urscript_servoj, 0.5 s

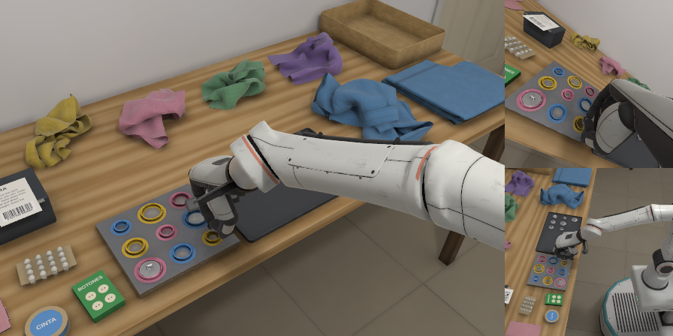R joints 5 -1 116 -23 34 13, 615 -54 827, -1 0 -100, 96 -29 -1, 0, tips 24 55 154, 26 77 156, 9 63 92, -15 60 81, -31 58 74. Torso joints 284. Camera 138 383 1529, 50 -57 -65, -74 -67 2
servoj([0.0880, -0.0116, 2.0216, -0.4008, 0.5965, 0.2337])
rq_move(255)
set_thumb([0.024, 0.055, 0.154])
set_index([0.026, 0.077, 0.156])
set_middle([0.009, 0.063, 0.092])
set_ring([-0.015, 0.060, 0.081])
set_little([-0.031, 0.058, 0.074])
set_torso([0.284])

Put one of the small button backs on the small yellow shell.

servoj([0.0810, 0.0081, 2.0527, -0.4199, 0.5412, 0.2895])
set_thumb([0.025, 0.058, 0.153])
set_index([0.027, 0.074, 0.155])
set_little([-0.030, 0.058, 0.074])
